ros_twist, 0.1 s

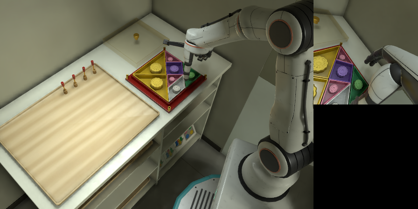R 449 -407 101, 0 0 -100, 10 -100 0, 128, tips 22 -7 177, 34 140 178, 9 144 177, -14 57 94, -30 55 85. Base. Camera 277 496 1044, 19 -55 -81, -92 -38 4

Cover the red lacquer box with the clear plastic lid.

twist: {linear: {x: 0.200, y: -0.078, z: 0.036}, angular: {x: -0.01, y: 0.00, z: 0.19}}
gripper: {position: 0.106}
thumb: {thumb_x: 0.001, thumb_y: 0.031, thumb_z: -0.003}
index: {index_x: -0.001, index_y: -0.042, index_z: -0.004}
middle: {middle_x: 0.000, middle_y: -0.048, middle_z: -0.006}
ring: {ring_x: 0.000, ring_y: 0.000, ring_z: 0.000}
little: {little_x: 0.000, little_y: 0.000, little_z: 0.000}
cmd_vel: {linear: {x: 0.000, y: 0.000}, angular: {z: 0.00}}
